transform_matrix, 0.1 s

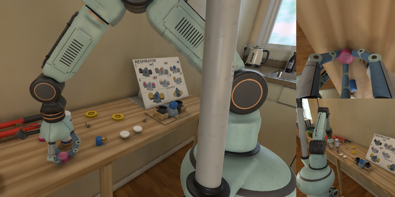R 307 399 19, 3 -4 -100, 77 -64 5, 35, tips 0 -25 146, 22 13 146, -23 13 146. Base. Camera -208 497 438, 68 -62 -38, -65 -76 8
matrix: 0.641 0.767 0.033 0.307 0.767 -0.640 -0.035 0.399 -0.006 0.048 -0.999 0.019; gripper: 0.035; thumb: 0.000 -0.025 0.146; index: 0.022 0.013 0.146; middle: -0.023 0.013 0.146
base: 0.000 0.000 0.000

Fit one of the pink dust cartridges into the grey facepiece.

matrix: 0.641 0.767 0.033 0.307 0.767 -0.640 -0.035 0.399 -0.006 0.048 -0.999 0.021; gripper: 0.018; thumb: 0.000 -0.011 0.140; index: 0.004 0.002 0.138; middle: -0.005 0.003 0.137
